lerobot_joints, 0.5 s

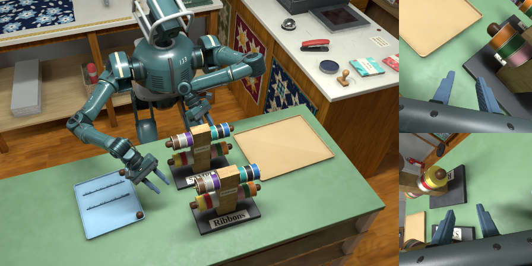R joints 75 43 -58 80 -92 62 32, 643 -178 116, 51 55 -66, 14 -81 -57, 39. L joints 113 18 -103 125 -107 104 142, 410 89 95, 60 33 -73, 58 -81 11, 39. Torso joints 238. Base. Camera 1421 -281 1219, -65 21 -73, 31 95 -1
{"right_j1.pos": 75.2, "right_j2.pos": 42.6, "right_j3.pos": -58.4, "right_j4.pos": 79.9, "right_j5.pos": -92.0, "right_j6.pos": 62.0, "right_j7.pos": 32.2, "right_grip.pos": 35, "left_j1.pos": 112.6, "left_j2.pos": 18.1, "left_j3.pos": -102.5, "left_j4.pos": 125.4, "left_j5.pos": -106.9, "left_j6.pos": 103.7, "left_j7.pos": 141.6, "left_grip.pos": 35, "t1.pos": 238.4, "forward.pos": 0.0, "left.pos": 0.0, "turn_left.pos": 0.0}

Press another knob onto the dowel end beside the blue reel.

{"right_j1.pos": 75.2, "right_j2.pos": 42.7, "right_j3.pos": -58.3, "right_j4.pos": 80.0, "right_j5.pos": -91.9, "right_j6.pos": 61.9, "right_j7.pos": 32.2, "right_grip.pos": 35, "left_j1.pos": 112.7, "left_j2.pos": 18.0, "left_j3.pos": -102.5, "left_j4.pos": 125.3, "left_j5.pos": -106.9, "left_j6.pos": 103.8, "left_j7.pos": 141.7, "left_grip.pos": 35, "t1.pos": 238.4, "forward.pos": 1.2, "left.pos": -12.2, "turn_left.pos": -5.6}
